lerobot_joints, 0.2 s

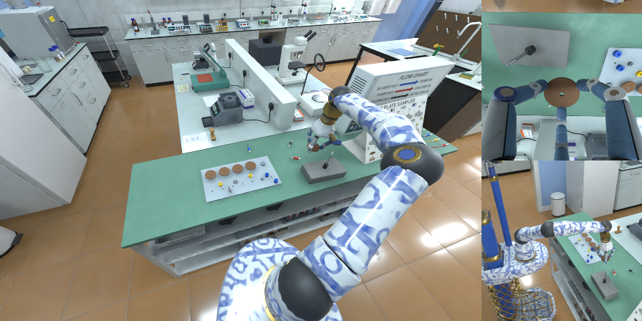R joints 62 55 68 73 -49 76 -70, 574 -250 185, 11 1 -99, 31 95 5, 51, tips 0 -34 146, 30 17 146, -29 16 146. Torso joints 509. Base. Camera 19 143 732, 67 -7 -74, -10 -99 0
{"j1.pos": 62.2, "j2.pos": 54.7, "j3.pos": 68.1, "j4.pos": 73.5, "j5.pos": -49.2, "j6.pos": 76.3, "j7.pos": -70.5, "grip.pos": 36, "thumb_x.pos": 0.0, "thumb_y.pos": -33.8, "thumb_z.pos": 145.9, "index_x.pos": 29.8, "index_y.pos": 17.2, "index_z.pos": 146.0, "middle_x.pos": -28.7, "middle_y.pos": 16.1, "middle_z.pos": 146.2, "t1.pos": 509.1, "forward.pos": 0.0, "left.pos": 0.0, "turn_left.pos": 0.0}

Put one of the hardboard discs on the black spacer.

{"j1.pos": 66.6, "j2.pos": 55.6, "j3.pos": 68.4, "j4.pos": 70.0, "j5.pos": -48.6, "j6.pos": 77.3, "j7.pos": -76.4, "grip.pos": 25, "thumb_x.pos": 0.0, "thumb_y.pos": -23.4, "thumb_z.pos": 143.0, "index_x.pos": 16.2, "index_y.pos": 9.5, "index_z.pos": 141.8, "middle_x.pos": -14.9, "middle_y.pos": 8.5, "middle_z.pos": 141.5, "t1.pos": 508.9, "forward.pos": 0.0, "left.pos": 0.2, "turn_left.pos": 0.0}
